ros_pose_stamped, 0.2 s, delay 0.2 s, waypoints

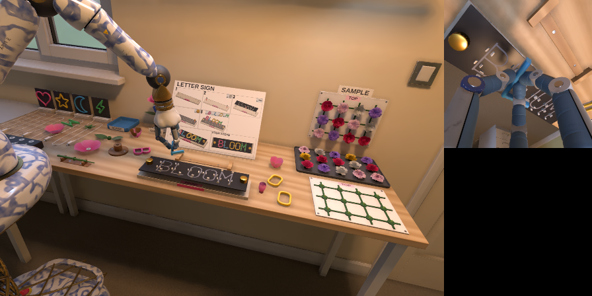R 390 -401 116, 11 -13 -99, 30 -94 16, 4, tips 0 -12 147, 6 6 145, -7 6 145. Base. Camera -346 -711 550, 86 15 -48, 21 -97 8
pose: {position: {x: 0.3901, y: -0.4007, z: 0.1155}, orientation: {x: 0.984, y: 0.157, z: 0.043, w: 0.073}}
gripper: {position: 0.0039}
thumb: {thumb_x: 0.0000, thumb_y: -0.0118, thumb_z: 0.1465}
index: {index_x: 0.0065, index_y: 0.0062, index_z: 0.1450}
middle: {middle_x: -0.0068, middle_y: 0.0061, middle_z: 0.1451}
base: {forward: 0.0000, left: 0.0000, turn_left: 0.000}

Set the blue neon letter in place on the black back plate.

pose: {position: {x: 0.3623, y: -0.4229, z: 0.0901}, orientation: {x: 0.999, y: 0.021, z: -0.021, w: -0.024}}
gripper: {position: 0.0000}
thumb: {thumb_x: 0.0000, thumb_y: 0.0001, thumb_z: 0.1400}
index: {index_x: -0.0028, index_y: -0.0017, index_z: 0.1389}
middle: {middle_x: 0.0031, middle_y: -0.0021, middle_z: 0.1382}
base: {forward: -0.0001, left: 0.0005, turn_left: 0.000}
